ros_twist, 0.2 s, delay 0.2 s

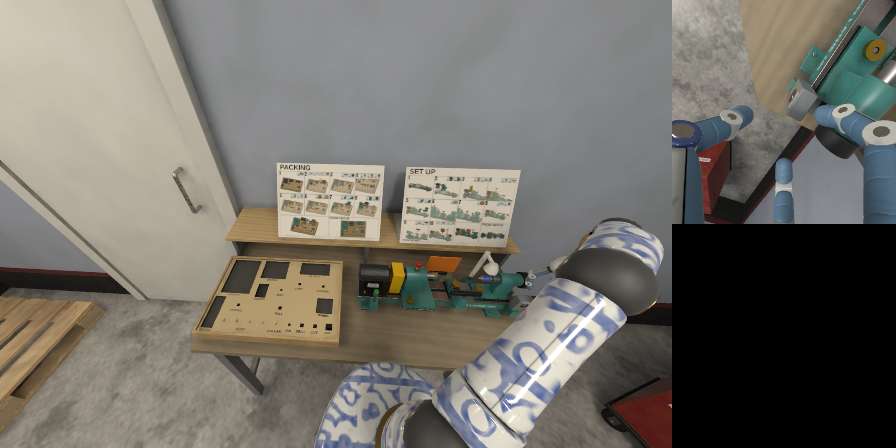R 434 -461 198, 0 0 -100, 100 0 0, 64, tips 0 -40 147, 35 20 147, -35 20 147. Base. Head 4 42. Camera 24 156 810, 74 5 -67, 7 -100 0

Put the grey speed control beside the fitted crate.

twist: {linear: {x: 0.020, y: -0.001, z: -0.036}, angular: {x: 0.00, y: 0.00, z: 0.00}}
gripper: {position: 0.064}
thumb: {thumb_x: 0.000, thumb_y: 0.000, thumb_z: 0.000}
index: {index_x: 0.000, index_y: 0.000, index_z: 0.000}
middle: {middle_x: 0.000, middle_y: 0.000, middle_z: 0.000}
cmd_vel: {linear: {x: 0.000, y: 0.000}, angular: {z: 0.00}}
head: {pan: 0.00, tilt: 0.00}
